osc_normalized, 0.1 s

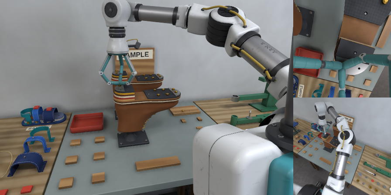R 624 105 229, 1 1 -100, -93 37 0, 0, tips 0 -6 165, 6 3 165, -5 3 165. Base. Camera -76 247 485, 87 -32 -38, -34 -94 0

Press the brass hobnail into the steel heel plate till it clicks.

[0.002, 0.001, 0.024, 0.000, 0.000, 0.000, 1.00, 0.000, 0.000, 0.000, 0.000, 0.000, 0.000, 0.000, 0.000, 0.000, 0.000, 0.000, 0.000]
